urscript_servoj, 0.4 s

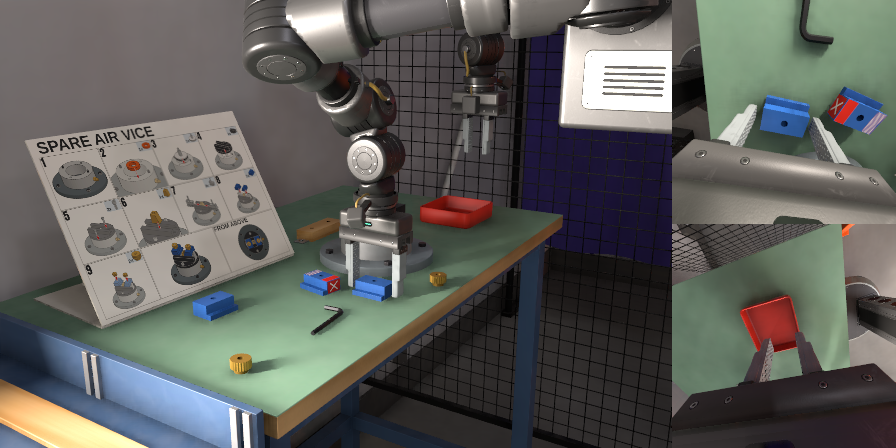R joints 106 50 -121 121 -69 0 75, 438 -342 161, 0 0 -100, -99 12 0, 32. L joints 83 20 -120 111 -62 -17 -96, 412 160 17, 1 0 -100, 100 -8 1, 74. Torso joints 837. Base. Camera -113 1111 427, 51 -81 -27, -85 -53 -2
servoj([1.8498, 0.8678, -2.1069, 2.1088, -1.2070, -0.0078, 1.3096]) # right
rq_move(181) # right
servoj([1.4512, 0.3499, -2.0875, 1.9390, -1.0819, -0.3047, -1.6735]) # left
rq_move(84) # left
set_torso([0.837])
set_base([0.000, 0.000, 0.0000])

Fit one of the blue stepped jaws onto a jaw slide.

servoj([1.4481, 0.3493, -2.0892, 1.9340, -1.0786, -0.3070, -1.6863]) # left
rq_move(160) # left
